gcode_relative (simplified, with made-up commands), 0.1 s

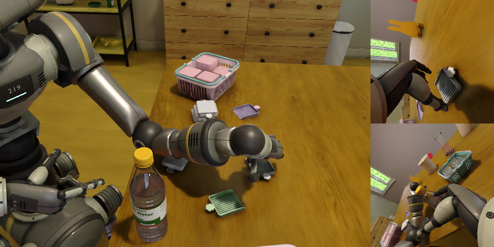R 520 -45 240, -22 96 -15, 94 17 -30, 61, tips 13 -11 103, 13 89 104, 5 37 62, -9 34 56, -18 32 50. L 702 390 35, -40 34 -85, -65 -76 0, 55, tips 13 6 104, 13 -85 105, 5 -37 62, -8 -34 56, -18 -33 50. Camera 899 -215 626, -49 62 -61, 79 62 0

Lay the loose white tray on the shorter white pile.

T1 G91 G1 X0.0 Y0.0 Z0.0 A0.0 B0.0 C0.0 S60.7
T2 G91 G1 X-0.5 Y-0.8 Z-0.5 A0.0 B0.0 C0.0 S54.8
